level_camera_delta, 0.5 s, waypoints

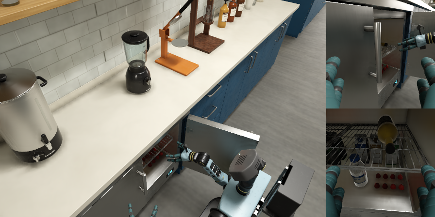R 75 1264 926, -77 36 52, 56 1 83, 112, tips 19 -66 131, 19 66 131, -19 66 131, -19 -66 131. L -98 1177 508, 5 7 100, 100 4 -5, 112, tips 19 66 131, 19 -66 131, -19 -66 131, -19 66 131. Camera 1871, 0 69 73, 100 0 0

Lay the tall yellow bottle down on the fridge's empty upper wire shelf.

done
